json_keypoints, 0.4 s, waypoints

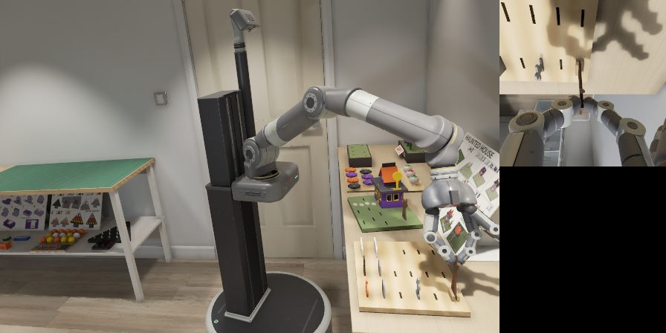R 740 -430 133, 16 -33 -93, 96 26 8, 0, tips 0 -14 176, 30 123 158, 0 9 178, -30 121 161. Base. Camera 685 -1289 649, -45 84 -31, 89 43 -12
{"arm": {"points": [720.8, -390.3, 244.8, 730.9, -432.6, 132.5, 750.1, -427.4, 134.1], "thumb": [0.0, -13.8, 175.9], "index": [30.3, 123.2, 158.4], "middle": [0.0, 9.3, 178.4], "ring": [-30.3, 120.6, 160.6]}, "base": [0.0, 0.0, 0.000]}

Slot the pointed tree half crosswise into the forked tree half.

{"arm": {"points": [711.8, -361.1, 274.7, 717.6, -404.8, 162.6, 737.3, -401.2, 164.0], "thumb": [0.0, -0.3, 169.4], "index": [30.3, 110.2, 168.6], "middle": [0.0, -11.3, 167.9], "ring": [-30.3, 109.6, 168.6]}, "base": [0.0, 0.0, 0.001]}
